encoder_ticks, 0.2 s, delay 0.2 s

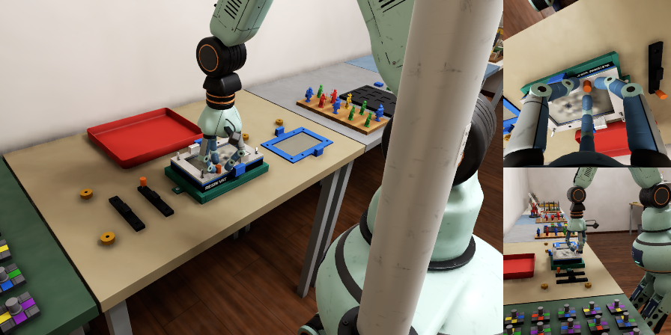R joints -7 21 124 -2 26 -30, 374 48 75, 0 0 -100, 78 63 0, 27, tips 0 -21 147, 19 10 146, -18 11 147. Torso joints 268. Base. Camera -133 478 509, 57 -61 -55, -69 -72 8
1969,2290,3462,2024,2347,1703,27,0,-21,147,19,10,146,-18,11,147,268,0,0,2048

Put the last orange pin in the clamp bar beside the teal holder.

1969,2299,3463,2023,2336,1706,24,0,-19,147,17,10,147,-16,9,147,268,0,0,2048
